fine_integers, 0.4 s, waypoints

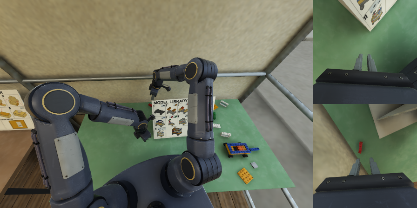R 594 -198 163, 12 17 -98, -81 59 0, 28. L 323 -39 123, 0 0 -100, -93 -37 0, 14. Base. Camera 44 -27 805, 58 -21 -79, -34 -94 0
59352,-19829,16262,-13419,26293,1433,2800,32294,-3948,12250,-25959,17641,51,1366,0,0,0

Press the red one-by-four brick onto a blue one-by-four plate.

62393,-19747,4732,-10209,27256,1235,2800,32296,-3950,12240,-25961,17641,58,1366,3,-4,-2
